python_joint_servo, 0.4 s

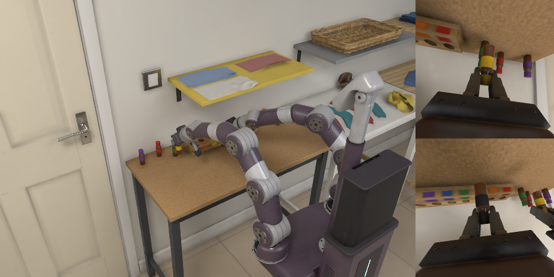R joints -26 7 28 78 -26 19 33, 590 30 107, 75 20 -63, -25 97 1, 23. L joints 5 19 11 82 13 18 -16, 655 227 107, 77 0 -64, 0 100 0, 23. Torso joints 411. Base. Camera -606 872 1027, 71 -45 -54, -55 -84 -2
right.servo_j([-0.446, 0.118, 0.489, 1.361, -0.457, 0.325, 0.567])
right.gripper.move(0.023)
left.servo_j([0.089, 0.328, 0.199, 1.439, 0.232, 0.311, -0.281])
left.gripper.move(0.023)
torso.move(0.411)
base.move(0.000, 0.000, 0.000)

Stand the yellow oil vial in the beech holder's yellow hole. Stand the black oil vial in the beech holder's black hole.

right.servo_j([-0.330, 0.128, 0.461, 1.379, -0.373, 0.311, 0.461])
right.gripper.move(0.020)
left.servo_j([-0.021, 0.319, 0.187, 1.464, -0.041, 0.300, 0.050])
left.gripper.move(0.019)
